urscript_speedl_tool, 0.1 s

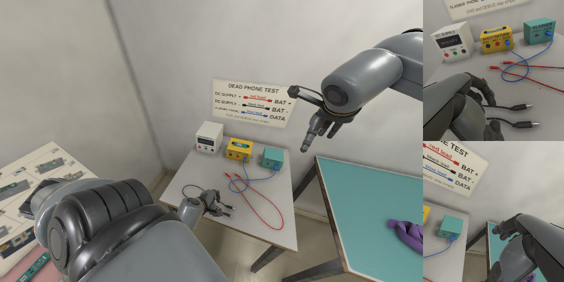R 306 274 331, 0 100 0, 72 0 69, 96, tips 17 -13 122, 29 106 123, 6 107 125, -18 107 121. L 25 640 293, 38 92 -4, -6 -2 -100, 12, tips 17 -27 108, 26 -66 109, 6 -44 75, -13 -40 66. Base. Head 46 41. Camera 699, 0 65 76, 100 0 0

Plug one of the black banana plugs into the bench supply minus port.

speedl(in_tool([0.000, 0.000, 0.000, 0.00, 0.00, 0.00]), a=5) # right
rq_move(0) # right
set_thumb([0.000, 0.000, 0.000]) # right
set_index([0.000, 0.000, 0.000]) # right
set_middle([0.000, 0.000, 0.000]) # right
set_ring([0.000, 0.000, 0.000]) # right
speedl(in_tool([0.021, 0.046, 0.111, 0.00, 0.00, 0.00]), a=5) # left
rq_move(225) # left
set_thumb([0.000, 0.000, 0.000]) # left
set_index([0.000, 0.000, 0.000]) # left
set_middle([0.000, 0.000, 0.000]) # left
set_ring([0.000, 0.000, 0.000]) # left
set_base([0.000, 0.000, 0.00])
set_head([0.00, 0.00])
